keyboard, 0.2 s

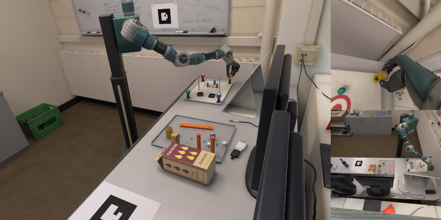R 423 604 1512, -6 100 2, 78 3 63, 22, tips 15 26 124, 24 64 125, 6 62 125, -10 43 56, -22 42 51. Base. Camera 1420, -5 49 87, 99 10 0

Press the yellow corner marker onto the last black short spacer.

> f4 x15
